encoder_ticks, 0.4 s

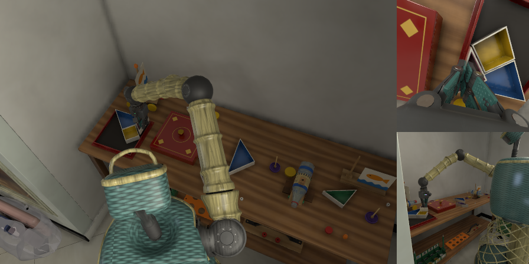R joints 117 -3 40 80 -43 -52 80, 798 140 818, 0 1 -100, 45 89 1, 3. Torso joints 558. Camera -337 -193 2309, 57 3 -82, -6 -100 -8
3383,2011,2504,2957,1554,1453,2963,3,558

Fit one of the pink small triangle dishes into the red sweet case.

3374,2005,2500,2950,1554,1459,2963,0,558
